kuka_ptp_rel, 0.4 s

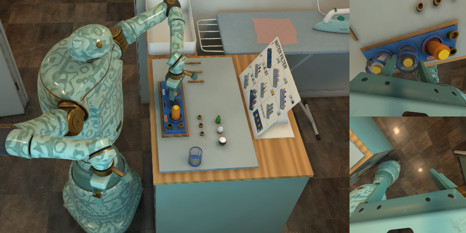R joints 27 128 -10 112 163 -109 46, 306 -456 1232, 0 0 -100, 0 -100 0, 110. L joints 115 57 -118 134 116 -90 92, 347 231 1001, -1 1 -100, -14 -99 0, 55. Torso joints 356. Base. Camera 673 -1069 2427, -15 62 -77, 96 28 3

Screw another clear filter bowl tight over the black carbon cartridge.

R: PTP_REL {A1 -0.11, A2 0.03, A3 0.10, A4 0.01, A5 0.01, A6 0.04, A7 0.03}
L: PTP_REL {A1 -5.84, A2 1.48, A3 6.60, A4 0.16, A5 0.23, A6 -4.49, A7 -49.35}
L: GRIP(51.7)
